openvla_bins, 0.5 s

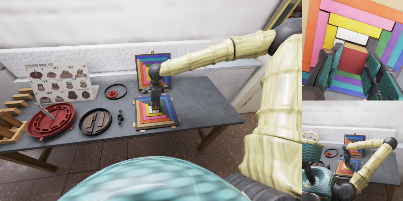R 27 11 725, 0 68 73, -13 -72 68, 43. Base. Camera 1346, 0 -68 -73

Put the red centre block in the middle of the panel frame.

129 138 139 128 128 128 80 128 128 128
